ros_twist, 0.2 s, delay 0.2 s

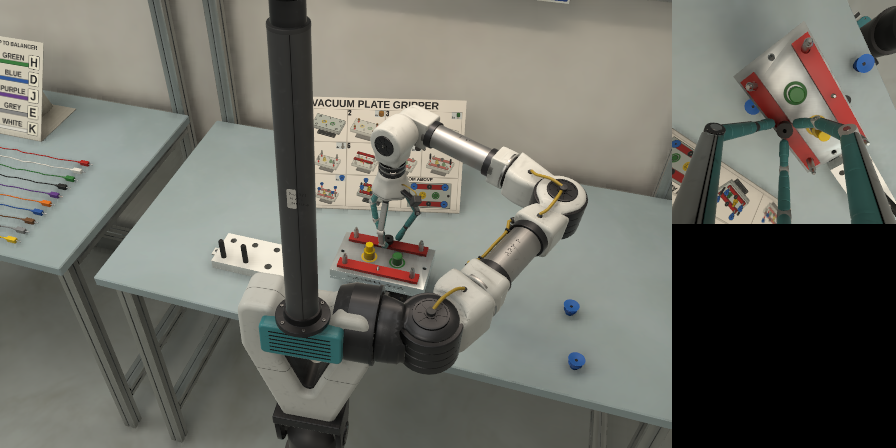R 489 -73 115, -1 1 -100, -34 94 1, 31, tips 0 -23 199, 19 11 199, -18 11 199. Base. Camera -662 -225 1246, 71 17 -68, 22 -98 -2

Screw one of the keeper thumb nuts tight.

twist: {linear: {x: 0.000, y: 0.000, z: 0.000}, angular: {x: 0.01, y: 0.00, z: 2.06}}
gripper: {position: 0.036}
thumb: {thumb_x: 0.000, thumb_y: 0.000, thumb_z: 0.000}
index: {index_x: 0.000, index_y: 0.000, index_z: 0.000}
middle: {middle_x: 0.000, middle_y: 0.000, middle_z: 0.000}
cmd_vel: {linear: {x: 0.000, y: 0.000}, angular: {z: 0.00}}
